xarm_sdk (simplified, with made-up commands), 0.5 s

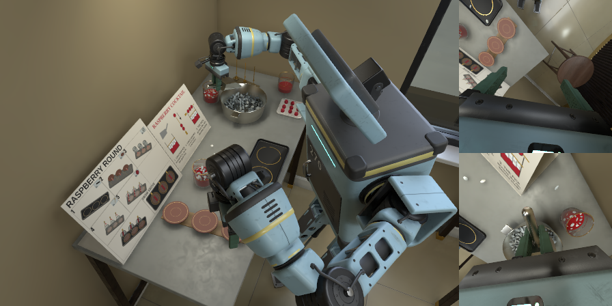R 309 -633 1040, 3 2 -100, 42 -91 -1, 15. L 441 180 1247, 0 0 -100, 1 100 0, 110. Base. Camera 542 608 1970, -16 -66 -74, -98 22 1
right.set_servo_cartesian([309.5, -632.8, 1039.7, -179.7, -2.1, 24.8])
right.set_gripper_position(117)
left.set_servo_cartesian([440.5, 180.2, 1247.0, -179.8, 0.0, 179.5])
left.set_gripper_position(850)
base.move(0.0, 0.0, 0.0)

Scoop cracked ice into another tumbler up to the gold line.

right.set_servo_cartesian([253.7, -618.0, 1079.0, -179.4, -20.7, 24.8])
right.set_gripper_position(0)
left.set_servo_cartesian([439.9, 180.3, 1248.1, -179.8, 0.1, 179.5])
base.move(-0.2, 0.0, 0.0)
